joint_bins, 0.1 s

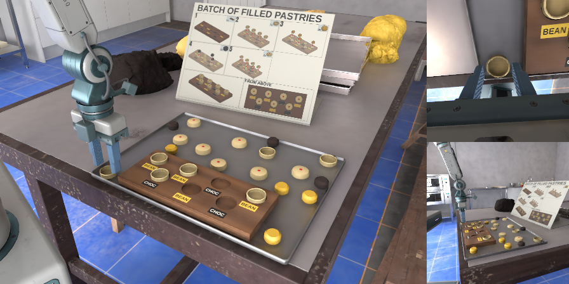R joints -33 23 -10 141 13 17 -6, 346 127 35, 0 0 -100, 30 -96 0, 42. Torso joints 456. Base. Camera 107 -513 477, 55 65 -52, 76 -65 0

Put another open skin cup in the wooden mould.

129 129 129 128 128 127 127 98 128 128 128 128
